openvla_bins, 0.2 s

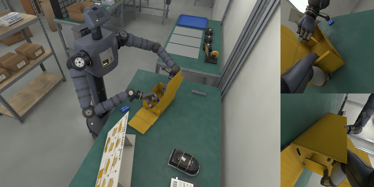R 127 86 1184, 69 71 -15, 67 -53 52, 18, tips 16 21 106, 17 65 108, 7 44 68, -10 42 60, -22 40 55. L 215 -4 1368, 2 69 72, 60 -59 55, 6, tips 17 -37 122, 21 -56 122, 4 -59 123, -12 -62 122, -28 -64 109. Base. Camera 1797, 2 -69 -72

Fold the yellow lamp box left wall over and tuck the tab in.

128 117 118 128 128 129 68 128 124 127 127 132 128 128 128 129 128 128 131 128 128 130 128 120 120 128 128 128 0 128 128 128 128 128 128 128 128 128 128 128 128 128 128 128 128 128 128
